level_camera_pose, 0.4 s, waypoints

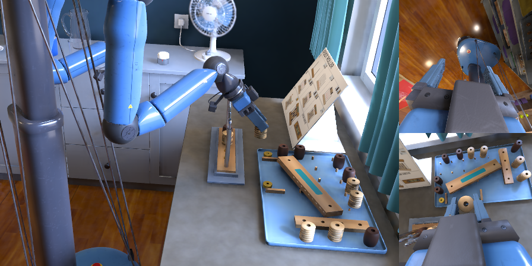R 217 622 1252, 67 74 0, 0 -1 -100, 37. L -273 725 1575, 0 100 0, 68 0 -73, 94. Base. Camera 832, 2 47 88, 100 -4 0
R554656563567574500500499400037 L432681644500600500568500427094 B500500500

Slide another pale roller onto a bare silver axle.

R541649584566575497496500400028 B499500500
